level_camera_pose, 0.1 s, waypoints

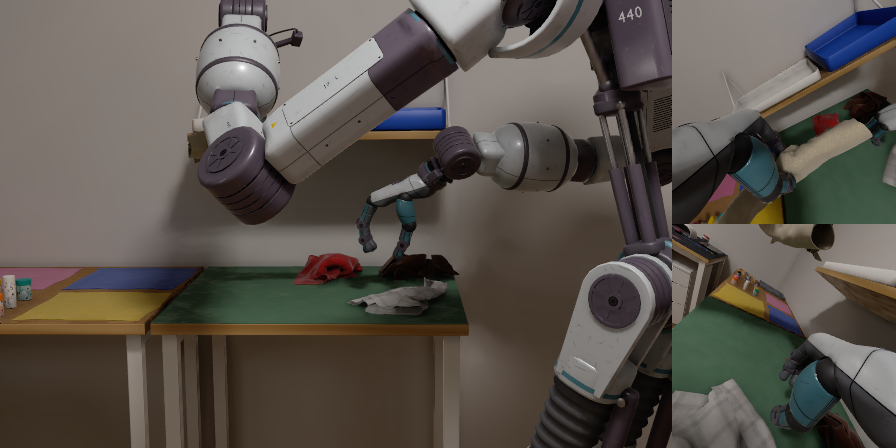R 95 337 2006, -15 98 9, -87 -18 45, 45, tips 21 25 154, 30 90 155, 6 90 154. L -160 98 1940, -1 100 1, 10 1 -99, 11, tips 23 -36 154, 30 -71 155, 5 -65 157. Base. Camera 1202, 0 14 99, 100 1 0
R524584752485598509413482545045t500500500i500500500m500500500 L460525735499600501510501401011t500500500i500500500m500500500 B500500500

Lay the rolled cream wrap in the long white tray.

R524584752485599509413483546045m500500499 L460520736499600501504501400000t501479494i499511496m502511495 B500500501
